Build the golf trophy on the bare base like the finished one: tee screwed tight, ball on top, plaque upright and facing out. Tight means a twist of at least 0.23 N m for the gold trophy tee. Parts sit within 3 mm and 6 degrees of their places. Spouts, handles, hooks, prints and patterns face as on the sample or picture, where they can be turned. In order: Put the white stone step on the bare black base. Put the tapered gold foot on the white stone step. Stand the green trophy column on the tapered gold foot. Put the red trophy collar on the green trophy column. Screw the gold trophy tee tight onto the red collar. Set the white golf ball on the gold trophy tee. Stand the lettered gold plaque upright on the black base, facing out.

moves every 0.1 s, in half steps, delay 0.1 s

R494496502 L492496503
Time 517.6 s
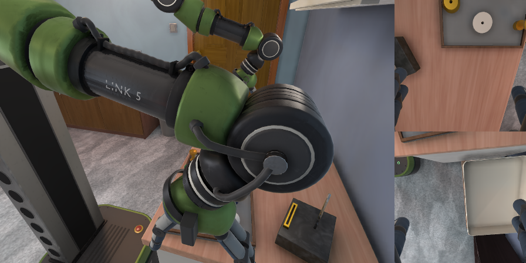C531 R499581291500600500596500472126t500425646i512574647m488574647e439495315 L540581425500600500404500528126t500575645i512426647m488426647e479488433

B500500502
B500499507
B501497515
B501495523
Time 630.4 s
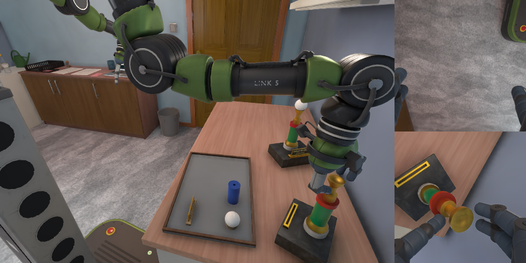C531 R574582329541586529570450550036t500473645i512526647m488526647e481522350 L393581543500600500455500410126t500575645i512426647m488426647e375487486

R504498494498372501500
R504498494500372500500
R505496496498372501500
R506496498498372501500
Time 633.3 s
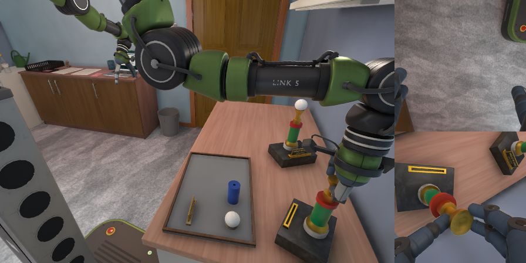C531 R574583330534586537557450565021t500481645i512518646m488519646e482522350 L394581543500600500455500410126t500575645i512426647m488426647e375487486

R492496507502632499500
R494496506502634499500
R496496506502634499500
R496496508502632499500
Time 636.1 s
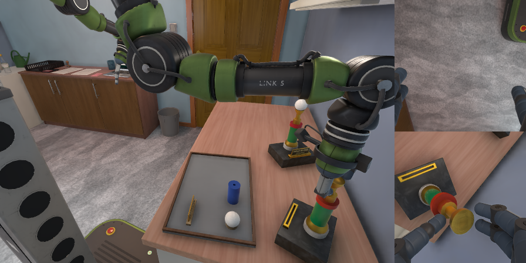C531 R573583330541587529570450551036t500473646i512526646m488526647e481522350 L394581543500600500455500410126t500575645i512426647m488426647e375487486

hold
hold
hold
R500498500
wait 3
R497498499502500499500t500505500i500496500m500496500
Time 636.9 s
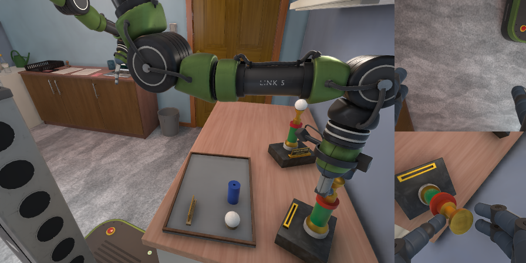C531 R574583330541587529570450551036t500473646i512526646m488526647e482522350 L394581543500600500455500410126t500575645i512426647m488426647e375487486

Ri500495500m500495500
R497496499502502499500t500505500m500495500
R498496501500506500500t500505500i500495500m500495500
R498498501500518500500t500505500i500495500m500495500
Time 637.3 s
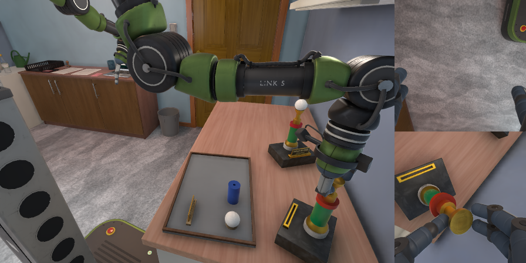C531 R574583330541586529571450550025t500478646i512521646m488521647e482522350 L394581543500600500455500410126t500575645i512426647m488426647e375487486

R497498503500534500500t500500499i500495500m500495500
R497498505500566500500t500502499i500499500m500499500
R498498507500598500500t500511496i500494498m500493497
R496498508500618500500t500521492i500489496m500487495
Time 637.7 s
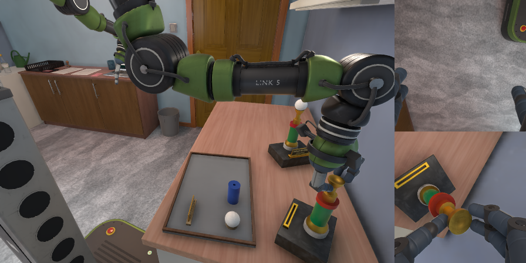C531 R574583330549587512584450521023t500478646i512518647m488519647e479523352 L394581543500600500455500410126t500575645i512426647m488426647e375487486

R498498507502620499500t500526488i500484493m500482492
R497496505502606499500t500525489m500482493
R499494503502584499500t500523490
R499492503500552500500i500484494
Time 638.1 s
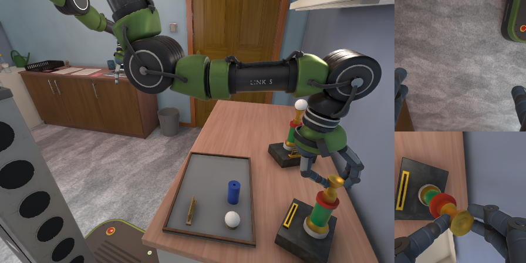C531 R574583331545587480579450465019t500481644i512517646m488518646e478524355 L394581543500600500455500410126t500575645i512426647m488426647e375487486

hold
hold
hold
hold
R496492499t500511496i500492497m500491497
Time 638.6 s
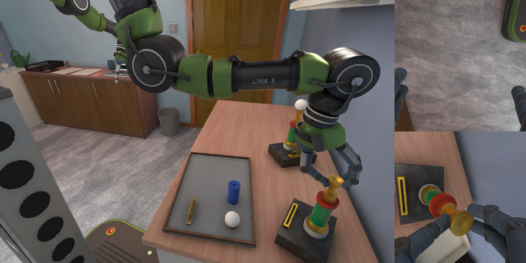C531 R574583331543587475575451457019t500481644i512517646m488518646e479524355 L394581543500600500455500410126t500575645i512426647m488426647e375487486

R494492502502500499500t500501500i500499500m500500501
R494492502504510507500t500499500i500501500m500502500
R496494501511526515500t500498500i500503500m500503500
R500494500521548527500t500497499i500503499m500503499
R503496497531562536500t500493500i500507500m500506499
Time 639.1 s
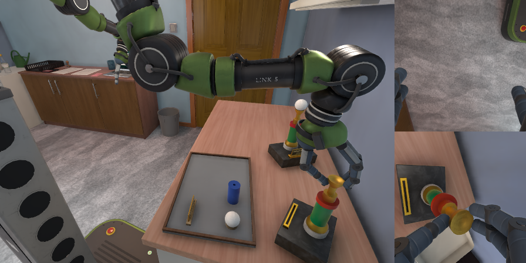C531 R574582331536590475573457448026t500478645i512520646m488522647e484521354 L393581543500600500455500410126t500575645i512426647m488426647e375487486

R504496494540562539500i500508500m500506499
R504496494544552536500i500505501m500504500
R502506493537532530500
R499516496528514520500
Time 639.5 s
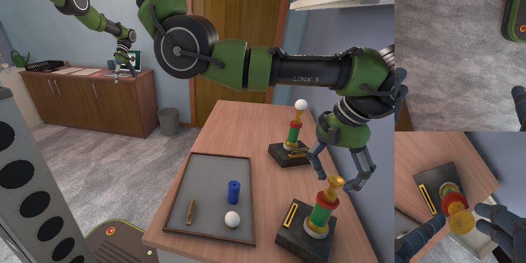C531 R575583331507599490555488417038t500472645i512527647m488527647e500511345 L394581543500600500455500410126t500575645i512426647m488426647e375487486

R497530499516504510500
R496538499t500503501i500496500m500496500
R496536499t500502500i500496499m500497499
R497528499t500510497i500491497m500491498
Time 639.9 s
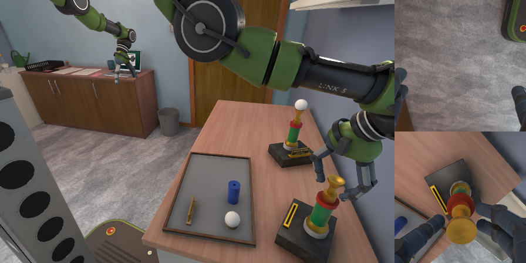C531 R574588331500600500552500415036t500473645i512526647m488526647e506506342 L393581543500600500455500410126t500575645i512426647m488426647e375487486

R497516499t500503499i500497499m500498499
R497506499502500499500t500509498i500493499m500494499
Rt500497502i500503501m500502501
Ri500503501
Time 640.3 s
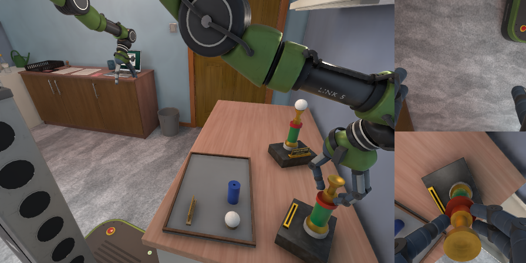C531 R574592331500600500552500415023t500480644i512519645m488521645e507504341 L394581543500600500455500410126t500575645i512426647m488426647e375487486

Rt500495502
Rt500503501i500497501m500497501
Rt500505500
Rt500506500i500495500m500495500
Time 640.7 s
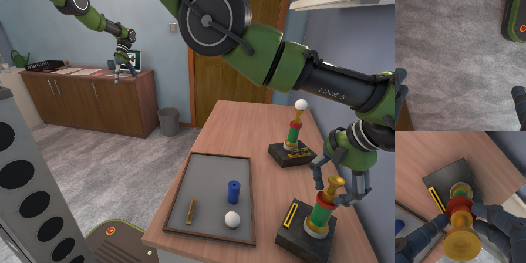C531 R574591331500600501552500415024t500479646i512520647m488521647e507504341 L394581543500600500455500410126t500575645i512426647m488426647e375487486

Rt500506500i500495500m500494500
Rt500501500i500495500m500494500
Rt500507497i500495498m500495498
Rt500520491i500486494m500486494
Rt500530483i500478489m500478489
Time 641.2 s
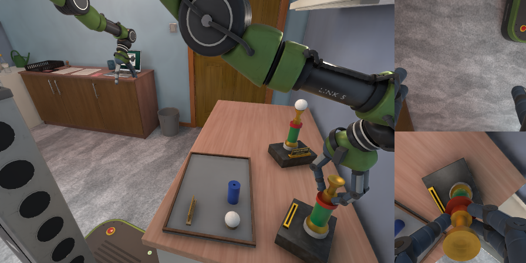C531 R574592331500600501552500415018t500482645i512517646m488518647e507504341 L394581543500600500455500410126t500575645i512426647m488426647e375487486

Rt500532481i500475488m500475488
R497498499498508501500i500476489
R499500496498518501500t500531483
R499502496500534500500t500530483
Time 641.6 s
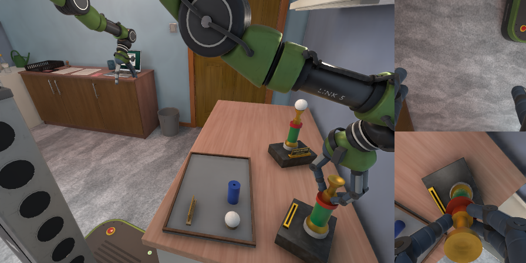C531 R574592331500600500549500413016t500483644i512516646m488517646e507505342 L394581543500600500455500410126t500575645i512426647m488426647e375487486

R499504496500548500500
R497504499500556500500
R497504499500558500500
R497504497502548499500
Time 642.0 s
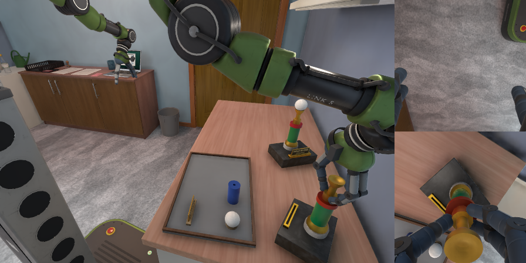C531 R575592331500600499520499402016t500484644i512516646m488517646e501509342 L393581543500600500455500410126t500575645i512426647m488426647e375487486

R497504497502536499500
R497504497502526499500
R497504497500522500500
R497504497500522500500
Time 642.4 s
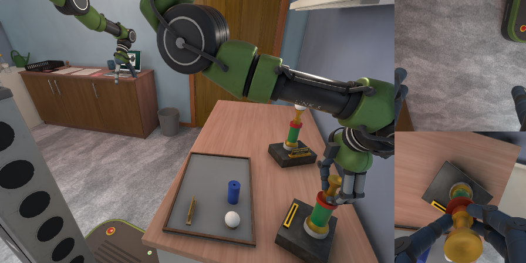C531 R575592331500600500502500400016t500483644i512516646m488517646e498512343 L393581543500600500455500410126t500575645i512426647m488426647e375487486

R497504497500520500500
R497504497500518500500
R497504497500516500500
R497504497500514500500
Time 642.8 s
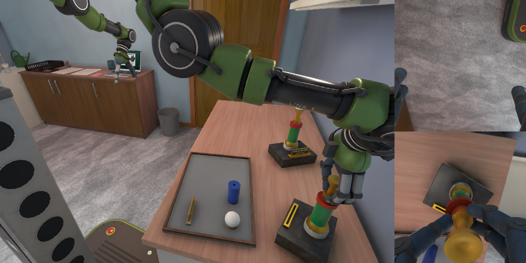C531 R575592331500600499492499400016t500483644i512516646m488518646e495514343 L393581543500600500455500410126t500575645i512426647m488426647e375487486

R497504497502514499500
R497504497502514499500
R497504497501512502500
R497504497501508502500t500530484m500474488
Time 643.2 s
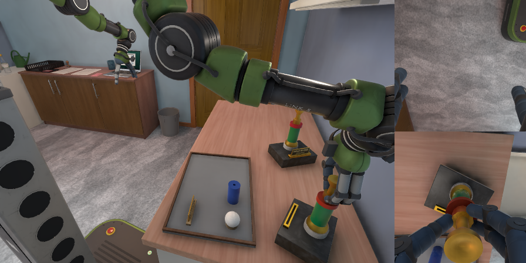C531 R575592331500600500485500401016t500483644i512516646m488518646e494514344 L393581543500600500455500410126t500575645i512426647m488426647e375487486

R497498499500498500500
hold
hold
hold
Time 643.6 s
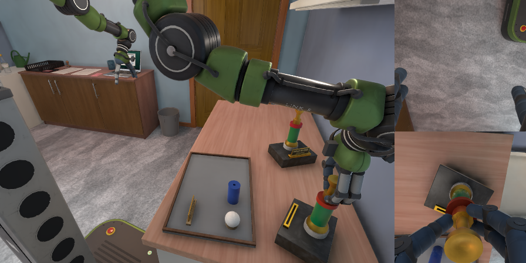C531 R575592331500600499486499401016t500483644i512516646m488518646e494514344 L394581543500600500455500410126t500575645i512426647m488426647e375487486

hold
Rt500520491i500484494m500482493
R497500499502498499500t500505498i500496499m500496499
R497498499502486499500t500499500i500501500m500501500
R497498497502470499500t500498500i500502500m500502500
R497498497500442500500t500497500i500503500m500503500
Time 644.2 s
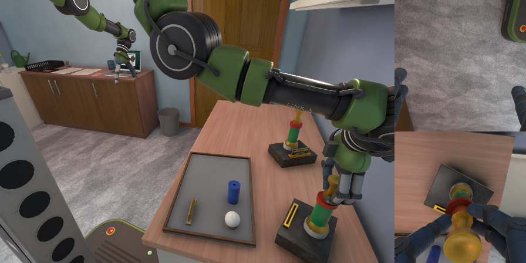C531 R575592330500600500494500400021t500481645i512518646m488519647e496513343 L393581543500600500455500410126t500575645i512426647m488426647e375487486

R497498497500420500500t500497500i500503500m500504500
R495496497500418500500i500503500m500503500
R496496499500432500500
R496496499500458500500
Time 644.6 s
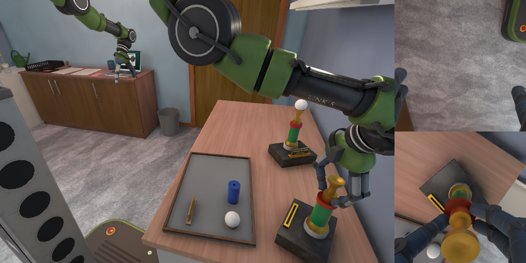C531 R575592330501600500540500408027t500477645i512521646m488523647e504507341 L394581543500600500455500410126t500575645i512426647m488426647e375487486

hold
Ri500501500
hold
Rt500499500i500501500
Rt500503501i500497501m500496500
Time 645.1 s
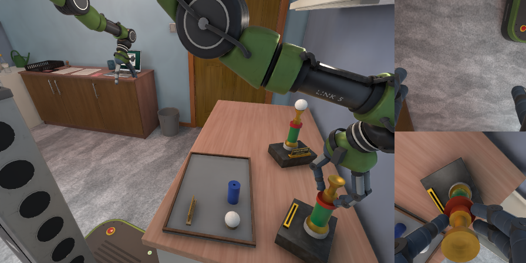C531 R575592330501600500547500412028t500477645i512522646m488523647e506505341 L394581543500600500455500410126t500575645i512426647m488426647e375487486

Ri500496501m500495500
Rt500504500i500495500m500495500
Rt500499500i500494500m500495500
Rt500499500i500494500m500495500
Rt500501500i500499500m500499500
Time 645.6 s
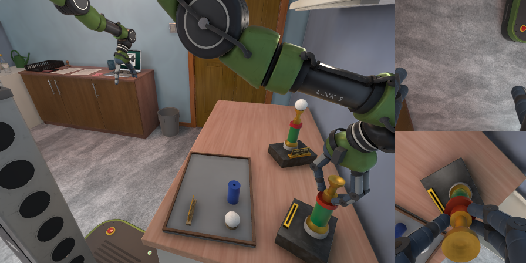C531 R575592330501600500547500412021t500478646i512516647m488517647e506505341 L394581543500600500455500410126t500575645i512426647m488426647e375487486

Rt500515495i500491496m500492497
Rt500527488i500483492m500483493
Rt500533481i500476488m500476488
R497498499501504502500t500531482i500476488
R497500499501512502500t500531483i500475488m500475488
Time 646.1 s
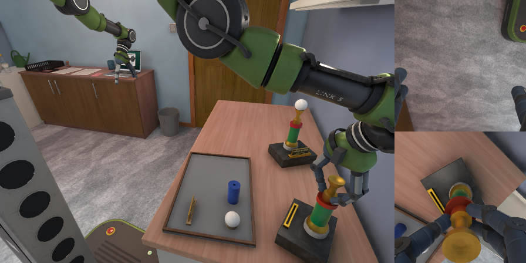C531 R574592330500600500547500412016t500482644i512516646m488516646e506505341 L394581543500600500455500410126t500575645i512426647m488426647e375487486

R497500499501522502500t500530484
R497502499500532500500
R497504499500538500500
R497502499502540499500
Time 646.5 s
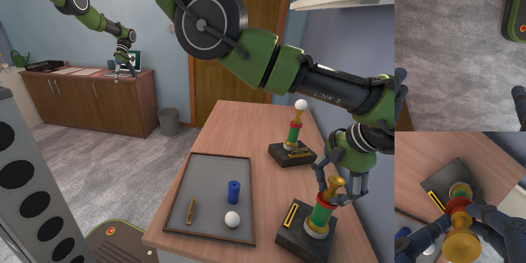C531 R575592330500600500534500406016t500482644i512515646m488516646e504507341 L393581543500600500455500410126t500575645i512426647m488426647e375487486

R497502499502532499500
R497498499500492500500
hold
hold
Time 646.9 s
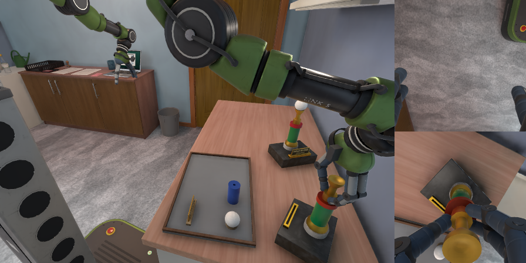C531 R575592330500600500527500404016t500482644i512515646m488516646e503508341 L393581543500600500455500410126t500575645i512426647m488426647e375487486

hold
hold
R497500499502502499500
R497502497502504499500
R497502497502508499500
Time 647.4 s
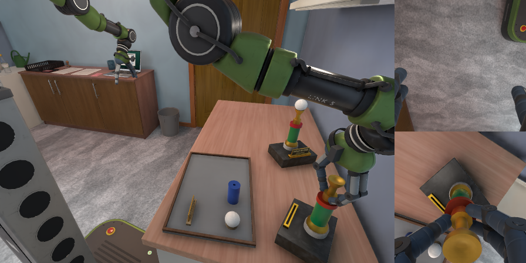C531 R575592330500600500529500404016t500482644i512515646m488516646e503508341 L394581543500600500455500410126t500575645i512426647m488426647e375487486

R497502497500510500500
R497502499500512500500
R497502499500512500500
R497502499500514500500
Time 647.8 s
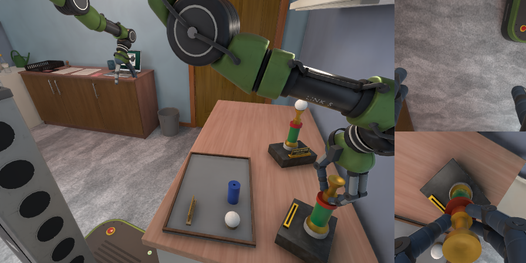C531 R575592330500600500524500403016t500482644i512515646m488517646e502509342 L393581543500600500455500410126t500575645i512426647m488426647e375487486

R497502499500514500500
hold
R497502497502508499500
hold
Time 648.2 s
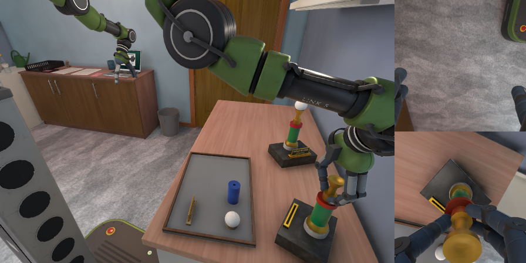C531 R575592330500600500518500402016t500482644i512515646m488517646e501510342 L393581543500600500455500410126t500575645i512426647m488426647e375487486

hold
R497502499500504500500
R497502499500506500500
hold
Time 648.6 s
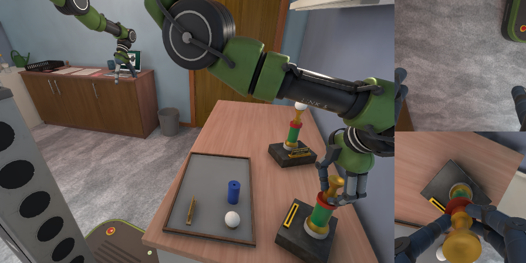C531 R575592330500600500516500401016t500482644i512515646m488517646e500510342 L393581543500600500455500410126t500575645i512426647m488426647e375487486

R497498499500500500500
hold
hold
hold
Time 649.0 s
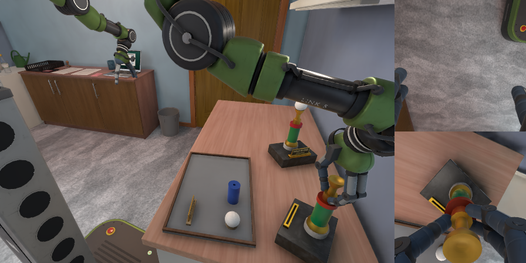C531 R575592330500600500518500402016t500482644i512515646m488517646e500510342 L394581543500600500455500410126t500575645i512426647m488426647e375487486

hold
R497496499500496500500t500524489i500481492m500478491
R497494499500490500500t500510496i500492497m500491497
R497494499502488499500t500499500i500501500m500501500
R497492499502488499500t500498500i500502500m500502500
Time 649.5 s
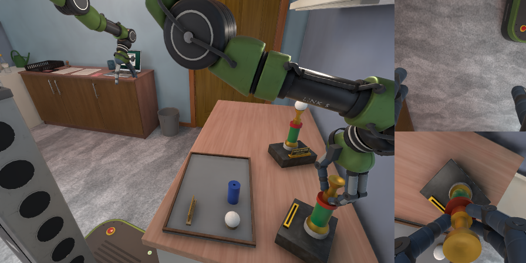C531 R575592330500600500523500403019t500481645i512516646m488517646e501509342 L394581543500600500455500410126t500575645i512426647m488426647e375487486

Rt500498500i500503500m500503500
R497494499500496500500t500497500i500503500m500504500
R497496499500498500500t500491500i500510500m500509500
hold
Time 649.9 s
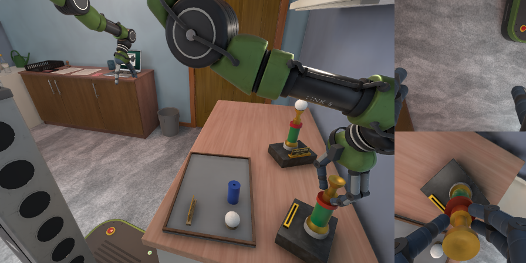C531 R575591330500600500526500403028t500476645i512520646m488522647e502509342 L393581543500600500455500410126t500575645i512426647m488426647e375487486

Rt500495500
L497496497
R498488501t500500501e501490502 L497488497e501486502
R498472501i500501500e501474502 L497472497e501470502
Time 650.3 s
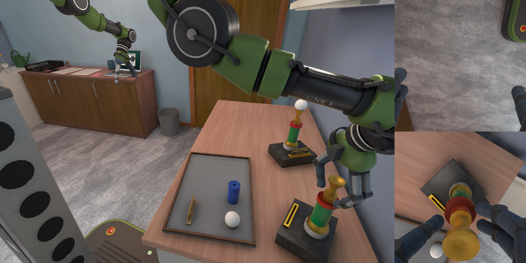C531 R575591330500600500526500404040t500471645i512527646m488528647e502508342 L394581543500600500455500410126t500575645i512426647m488426647e375487486

R497458499e501460502 L497460497e501454504
R496458499e503458501 L496458495e501454502
R496472499e503468501 L496470495e501468502
hold
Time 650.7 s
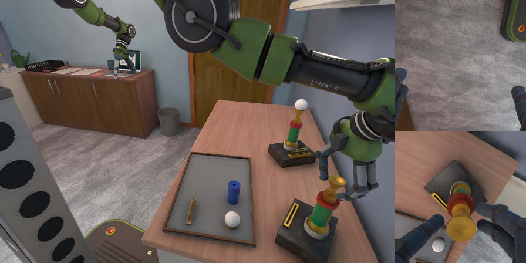C531 R575584330500600500526500404040t500471646i512528646m488528647e502502342 L394574543500600500455500410126t500575645i512426647m488426647e375480486

hold
hold
R497470499
R491450497500502500500t500496500i500504500m500504500
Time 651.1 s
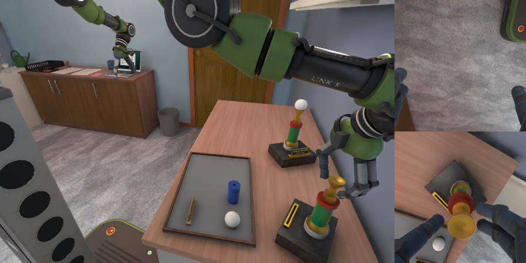C531 R575583330500600500526500404040t500471646i512528646m488528647e502502342 L394574543500600500455500410126t500575645i512426647m488426647e375480486

R460462488497520499500
R426496480498544501500
R402528478500562500500
R396546480502572499500
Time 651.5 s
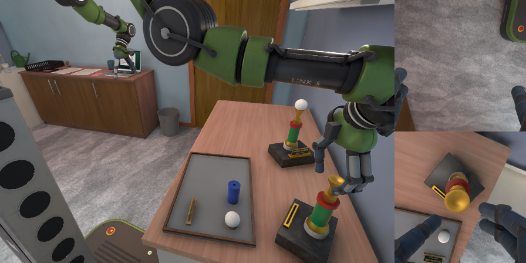C531 R565580328500600499505499400047t500467646i512531646m488532647e487511344 L394574543500600500455500410126t500575645i512426647m488426647e375480486

R395556488502574499500
R396560499500576500500
R398562511500576500500 L497498497
R400562523500576500500
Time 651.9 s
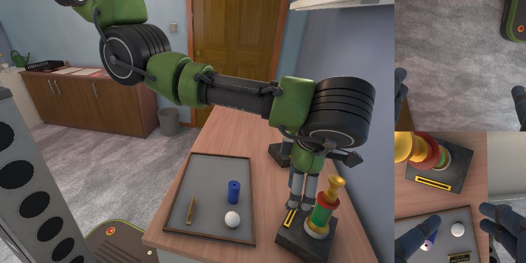C531 R546591327500600500459500409047t500467646i512532646m488532647e465520352 L394574543500600500455500410126t500575645i512426647m488426647e375480486

R404560536500574500500
R408560545500574500500
R413564550499574498500
R422568549499572498500
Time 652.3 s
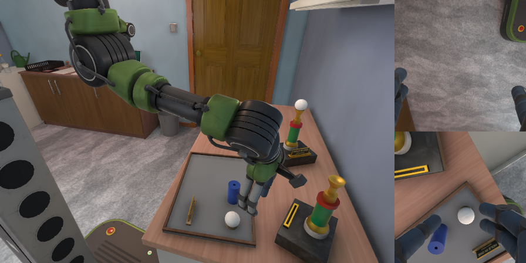C531 R530603335500600500422500438047t500467646i512532646m488532647e444522364 L393574543500600500455500410126t500575645i512426647m488426647e375480486

R442564536499562498500
R465556522500548500500
R484536508500528500500
R494518502
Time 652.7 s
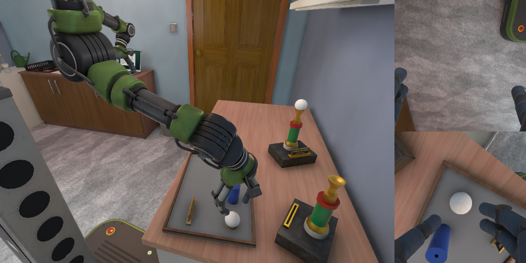C531 R522613340500600500406500466047t500467646i512532646m488532647e435521368 L393574543500600500455500410126t500575645i512426647m488426647e375480486

hold
hold
hold
hold
hold
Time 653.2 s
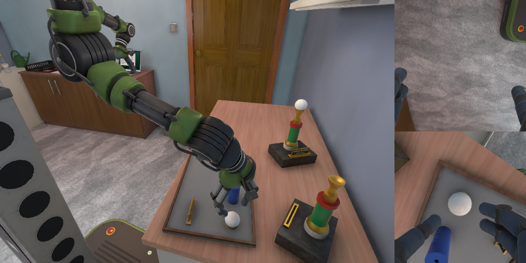C531 R522613340500600500406500467047t500467646i512532646m488532647e435521368 L393574543500600500455500410126t500575645i512426647m488426647e375480486

R501500497
hold
hold
hold
R499518498
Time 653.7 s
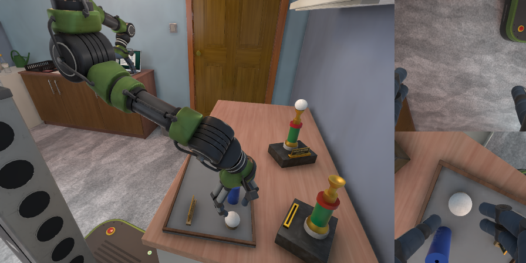C531 R522614340500600500406500467047t500467646i512532646m488532647e435522368 L393574543500600500455500410126t500575645i512426647m488426647e375480486

R500540500
R500562500
R500568500
R499554498
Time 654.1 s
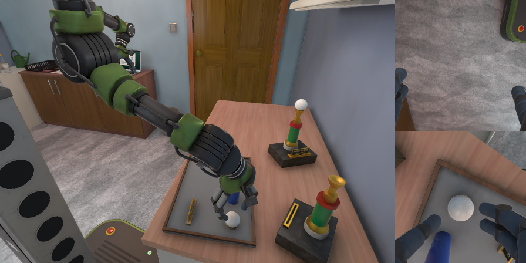C531 R522621340500600500406500467047t500467646i512532646m488532647e440522366 L393574543500600500455500410126t500575645i512426647m488426647e375480486

R499534498
R499516498499500498500
hold
hold
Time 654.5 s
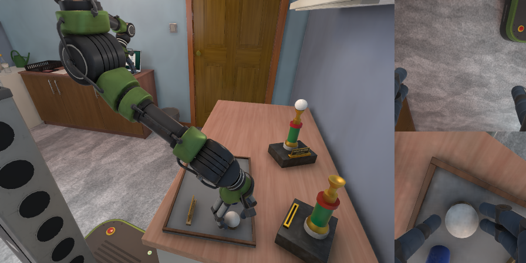C531 R523627340500600500406500467047t500467646i512532646m488532647e442522365 L393574543500600500455500410126t500575645i512426647m488426647e375480486

Rt500505500i500496500m500496500
Ri500495500m500495500
Rt500505500m500495500
Rt500506500i500495500m500495500
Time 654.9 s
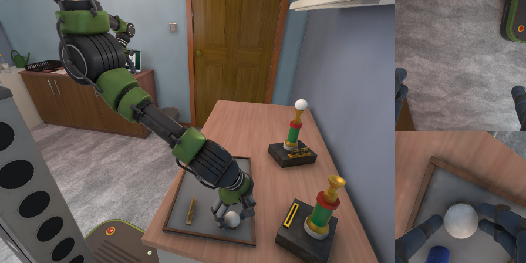C531 R522627340500600500406500467040t500471646i512528646m488528647e442522365 L393574543500600500455500410126t500575645i512426647m488426647e375480486

Rt500506500i500495500m500499500
Rt500500499
Rt500504498i500498499m500496499
Rt500509497i500495498m500493498
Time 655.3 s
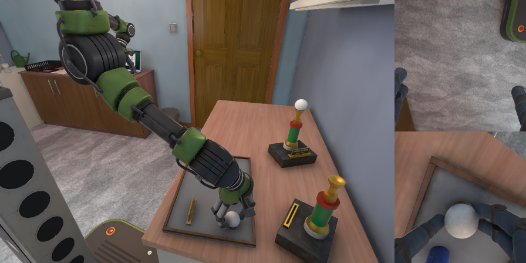C531 R522627340500600500406500467037t500472645i512526647m488528647e442522365 L393574543500600500455500410126t500575645i512426647m488426647e375480486

hold
hold
R499480498i500494499m500493499
R501458497497498499500
